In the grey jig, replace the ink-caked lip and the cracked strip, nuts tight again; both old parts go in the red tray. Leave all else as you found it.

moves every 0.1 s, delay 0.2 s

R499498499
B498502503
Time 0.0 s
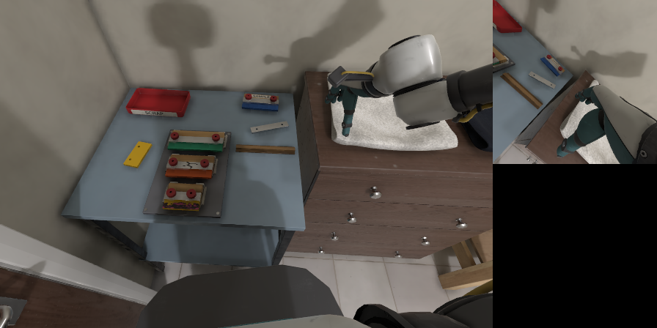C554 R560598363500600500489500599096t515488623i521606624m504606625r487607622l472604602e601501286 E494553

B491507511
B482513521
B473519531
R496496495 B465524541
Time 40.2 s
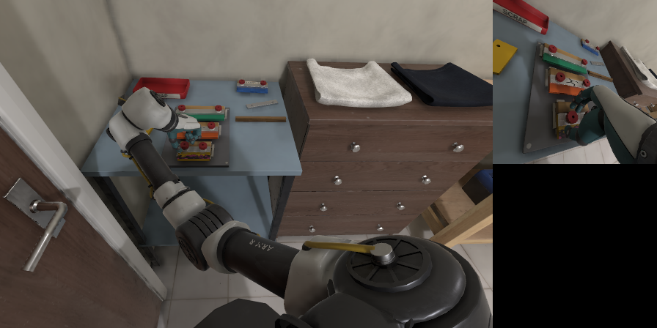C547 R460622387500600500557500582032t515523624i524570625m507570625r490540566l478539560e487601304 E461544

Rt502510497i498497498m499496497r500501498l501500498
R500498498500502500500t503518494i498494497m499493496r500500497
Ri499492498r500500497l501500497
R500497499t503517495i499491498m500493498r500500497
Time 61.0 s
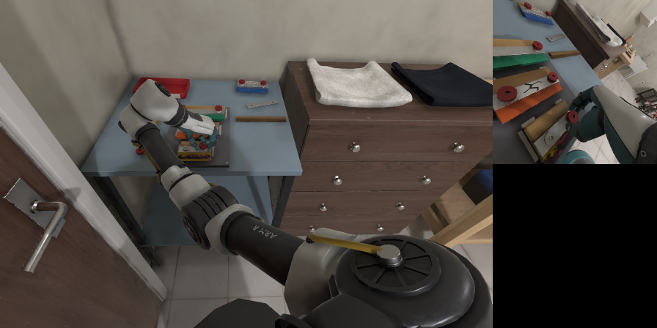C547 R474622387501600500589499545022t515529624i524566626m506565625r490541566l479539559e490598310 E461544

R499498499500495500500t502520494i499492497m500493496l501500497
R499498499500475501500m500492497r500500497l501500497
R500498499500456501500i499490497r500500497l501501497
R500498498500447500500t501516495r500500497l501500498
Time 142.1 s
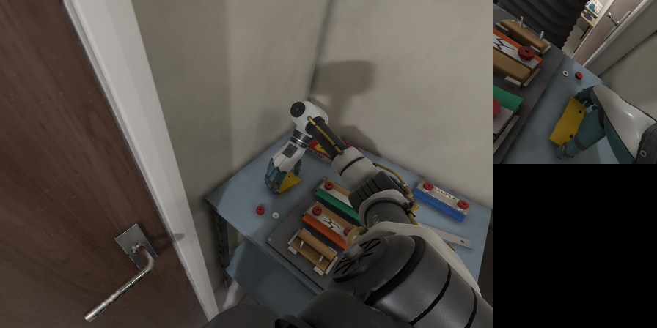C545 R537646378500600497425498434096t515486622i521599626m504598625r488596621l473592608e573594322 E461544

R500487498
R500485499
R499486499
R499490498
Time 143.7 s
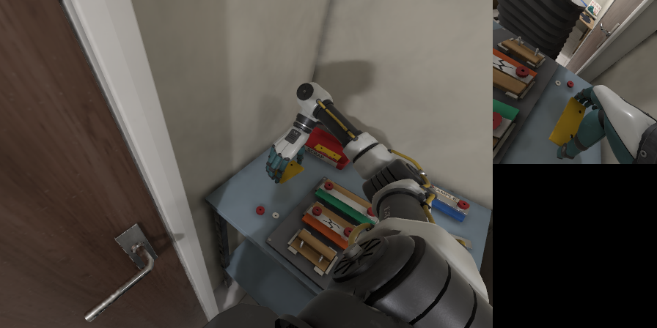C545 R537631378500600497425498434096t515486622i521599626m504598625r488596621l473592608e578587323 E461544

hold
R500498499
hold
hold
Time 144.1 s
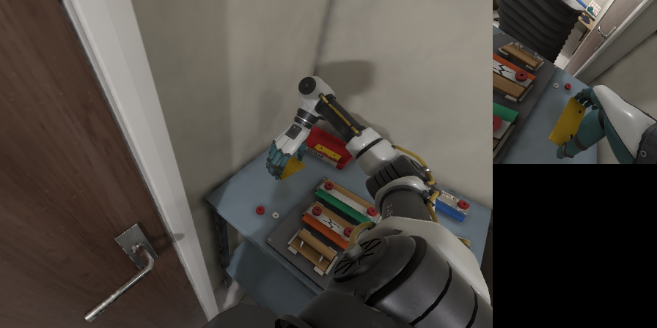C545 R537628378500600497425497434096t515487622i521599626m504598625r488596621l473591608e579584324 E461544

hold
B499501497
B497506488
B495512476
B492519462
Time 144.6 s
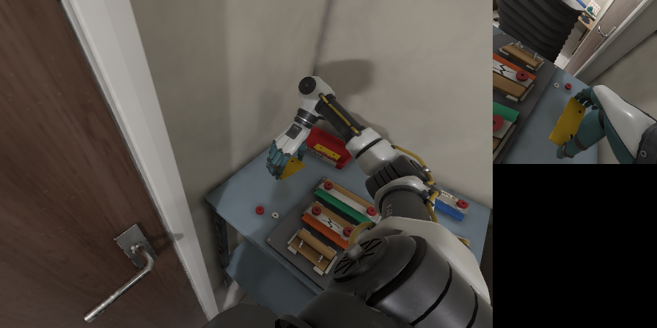C545 R537628378500600496425497434096t515487622i521599626m504598625r488596621l473591608e579584324 E461544

B489524451
B487529441
B487533434
B486536429
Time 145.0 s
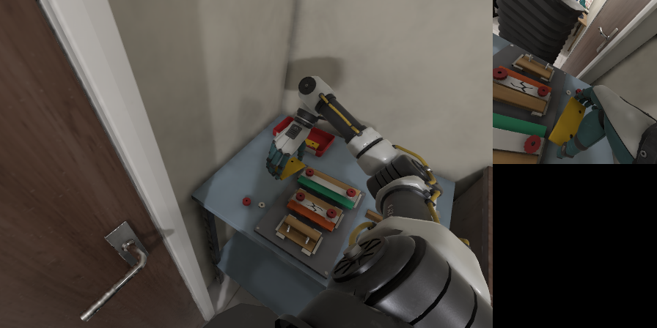C546 R537628377500600496425497434096t515487622i521599626m504598625r488596621l473592608e578584326 E461544

B485538425
B485537425
B485536426
B486534430
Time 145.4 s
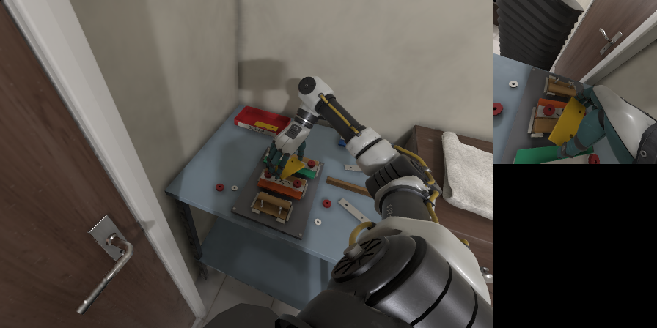C545 R537628378500600496425497434096t515487622i521599626m504598625r488596621l473592608e577584328 E461544

B487532437
B489527447
B491521458
B493515468
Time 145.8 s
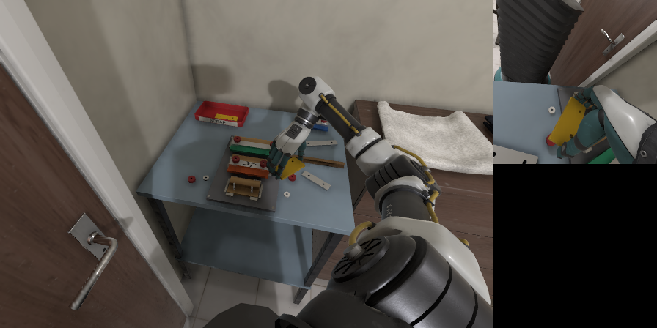C545 R537628378499600497425497434096t515487622i521599626m504598625r488596621l473592608e577584328 E461544

B496509480
hold
hold
hold
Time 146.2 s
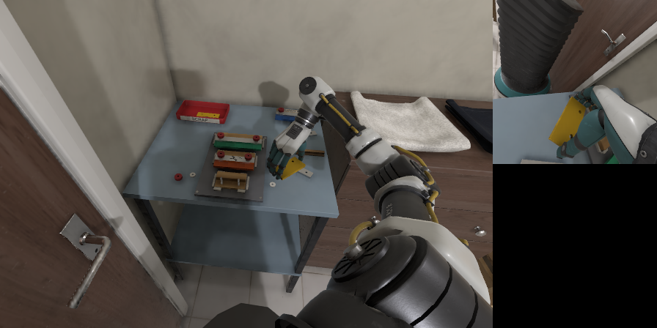C545 R538628378499600497425497434096t515487622i521599626m504598625r488596621l473592608e579585325 E461544

hold
hold
hold
hold
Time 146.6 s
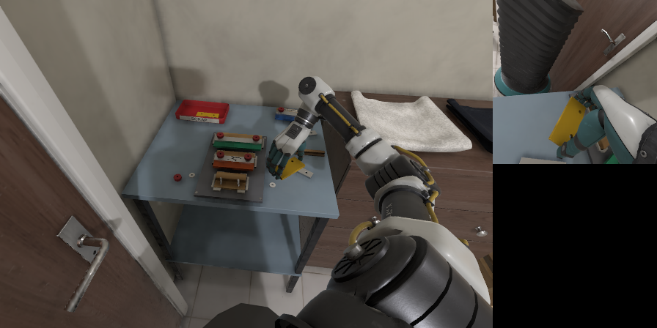C545 R537628378500600496425497434096t515487622i521599626m504598625r488596621l473592608e579584323 E461544

hold
R493497499500503500500
R485496498500507500500
R473494498500512500500
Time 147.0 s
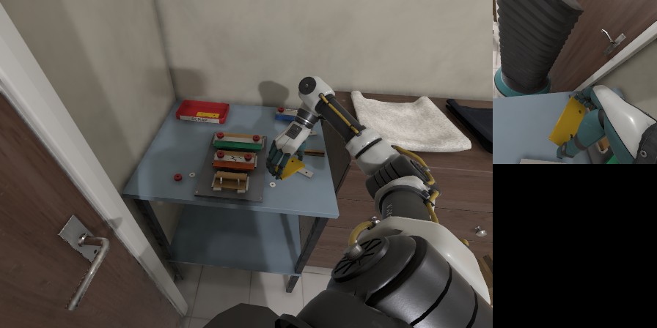C545 R537628378500600496425497434096t515487622i521599626m504598625r488596621l473593608e579584324 E461544

R463493498500516500500
R454492498500520500500
R449493498500523501500
R448496498501524501500
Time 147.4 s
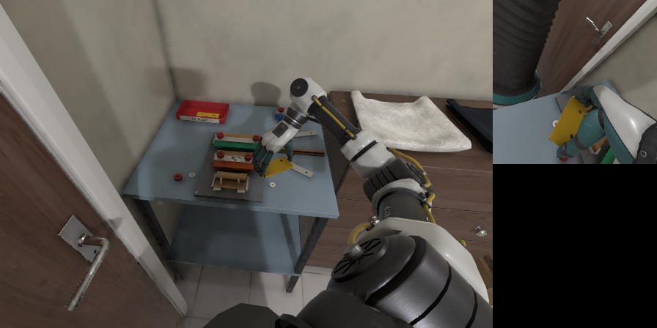C545 R524626377499600496413498451096t515487622i521599626m504598625r488596621l473593608e578586323 E461544

R449499497501523500500
R451501497500522500500
R456502498500520501500
R468501499501514501500
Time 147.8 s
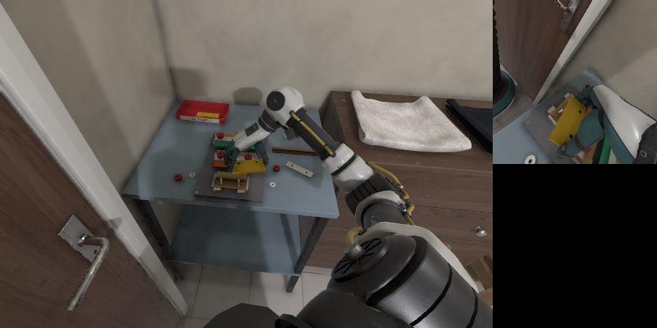C545 R502625377498600497402498483096t515487622i521599626m504598625r488596621l473593608e571595322 E461544

R480499499501509500500
R491499498
R498499498
hold
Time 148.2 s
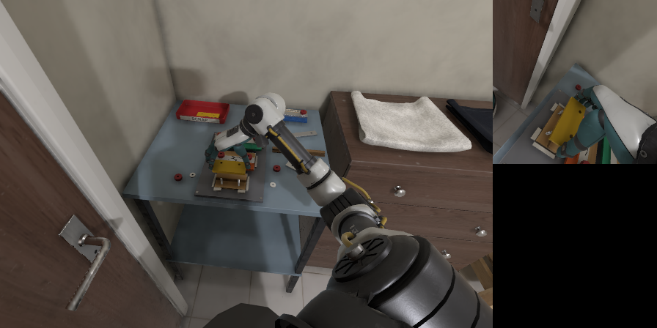C545 R490626377497600498400497502096t515487622i521599626m504598625r488596621l473593608e560605320 E461544

hold
hold
R500500497
R500502494
R500505491
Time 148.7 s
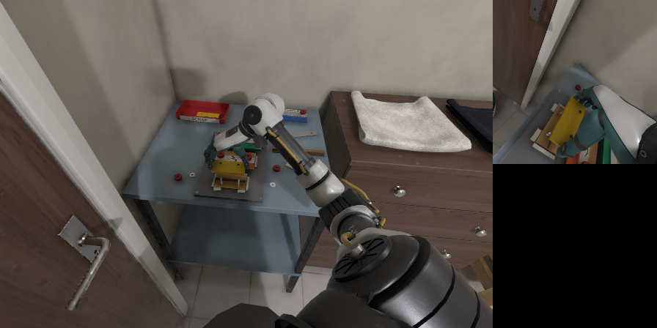C545 R490626377497600498400497502096t515487622i521599626m504598625r488596621l473593608e559606319 E461544

R501507489500501500500
R501508487
R501508487501501499500
R500506490
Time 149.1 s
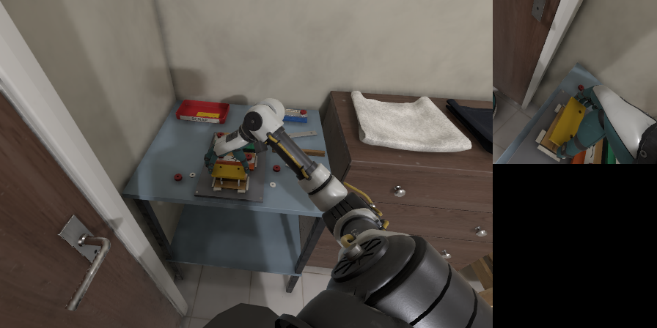C545 R491629374497600498400497502096t515487622i521599626m504598625r488596621l473593608e562607317 E461544

R500503493
hold
hold
R499499499
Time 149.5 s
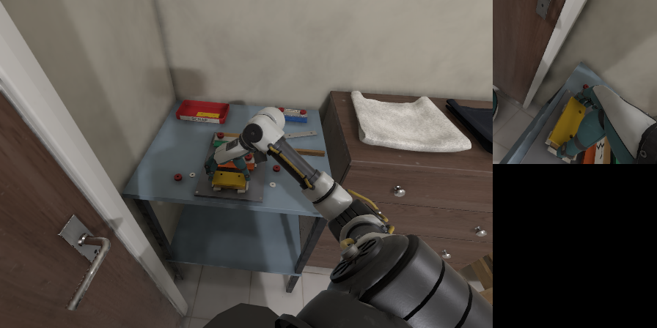C545 R491632370498600499400498503096t515487622i521599626m504598625r488596621l473593608e564608314 E461544

hold
hold
R500498499
hold
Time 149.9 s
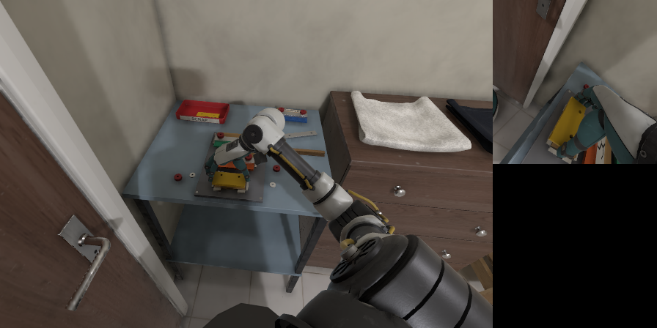C545 R491633370498600498400498503096t515487622i521599626m504598625r488596621l473593608e564608314 E461544

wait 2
R499500499
R499502499
R500503499
R500504499
R500504499
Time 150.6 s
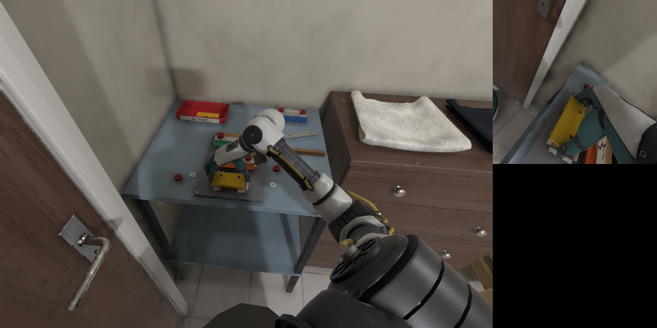C545 R491634370498600498400498503096t515487622i521599626m504598625r488596621l473593608e564609314 E461544

R499504498
R499502499
hold
hold
